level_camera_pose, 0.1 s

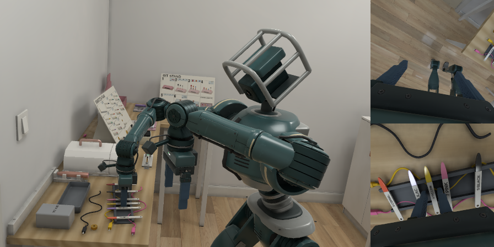R -173 687 1262, -1 100 -1, -20 0 98, 24. L 12 434 864, 0 100 0, -32 0 95, 110. Base. Camera 712, 2 28 96, 100 -9 0
R457672566499600499480500598024 L503609466500600500468500595110 B500500500

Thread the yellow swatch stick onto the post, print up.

R457672566499600499480500598000
